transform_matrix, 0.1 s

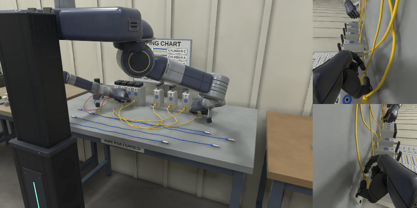R 680 -291 884, 77 1 -64, 0 100 0, 9, tips 18 30 106, 22 64 108, 6 45 64, -10 42 57, -22 41 51. L 680 197 885, 77 -13 -63, 0 98 -21, 10, tips 18 -28 106, 19 -62 107, 6 -45 63, -10 -43 56, -22 -41 51. Base. Camera -538 -563 1366, 86 39 -33, 41 -91 0
right matrix: -0.643 -0.004 0.766 0.680 0.001 1.000 0.005 -0.291 -0.766 0.004 -0.643 0.884; gripper: 0.009; thumb: 0.018 0.030 0.106; index: 0.022 0.064 0.108; middle: 0.006 0.045 0.064; ring: -0.010 0.042 0.057; little: -0.022 0.041 0.051
left matrix: -0.640 0.002 0.769 0.680 -0.158 0.978 -0.134 0.197 -0.752 -0.208 -0.625 0.885; gripper: 0.010; thumb: 0.018 -0.028 0.106; index: 0.019 -0.062 0.107; middle: 0.006 -0.045 0.063; ring: -0.010 -0.043 0.056; little: -0.022 -0.041 0.051
base: 0.000 0.000 0.000

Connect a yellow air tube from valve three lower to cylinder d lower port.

right matrix: -0.644 -0.005 0.765 0.678 0.000 1.000 0.007 -0.291 -0.765 0.005 -0.644 0.884; thumb: 0.018 0.030 0.107; index: 0.019 0.064 0.108; middle: 0.006 0.044 0.070; ring: -0.010 0.041 0.062; little: -0.022 0.040 0.056
left matrix: -0.641 0.003 0.768 0.678 -0.157 0.978 -0.135 0.198 -0.752 -0.207 -0.626 0.884; gripper: 0.012; thumb: 0.018 -0.027 0.107; index: 0.019 -0.063 0.107; middle: 0.006 -0.044 0.067; ring: -0.010 -0.042 0.059; little: -0.022 -0.041 0.053
